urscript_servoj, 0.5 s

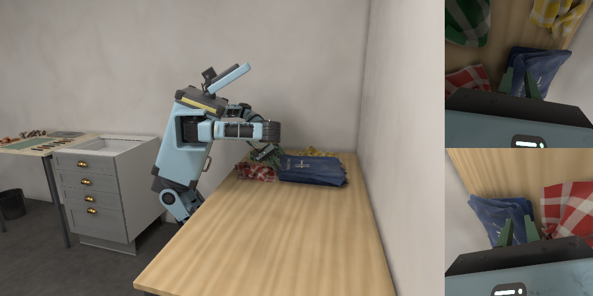R joints 112 7 -110 115 48 -97 37, 450 -16 898, 62 -17 -76, -74 19 -65, 24. L joints 104 53 -103 127 33 -62 -14, 501 184 898, 63 -16 -76, 73 -20 65, 24. Torso joints 438. Base. Camera 280 -1461 1448, -8 95 -29, 100 7 -5
servoj([1.9493, 0.1273, -1.9161, 2.0010, 0.8299, -1.6882, 0.6443]) # right
rq_move(198) # right
servoj([1.8153, 0.9287, -1.7951, 2.2208, 0.5732, -1.0904, -0.2445]) # left
rq_move(199) # left
set_torso([0.438])
set_base([0.000, 0.000, 0.0000])

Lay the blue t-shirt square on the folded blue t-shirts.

servoj([1.9922, 0.1638, -1.7745, 2.0661, 1.0016, -1.7309, 0.6029]) # right
servoj([1.9353, 0.9494, -1.7433, 2.2896, 0.8430, -1.1959, -0.3293]) # left
